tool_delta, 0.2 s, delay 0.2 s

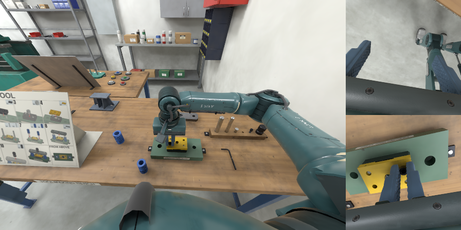R -12 396 280, 0 100 -1, -100 0 3, 11. L -433 340 69, 0 100 0, 98 0 22, 97. Base. Head -13 41. Camera 474, 0 66 75, 100 0 0

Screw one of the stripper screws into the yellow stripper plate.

R498501500499499604489 L500500500 B500500500 E500500
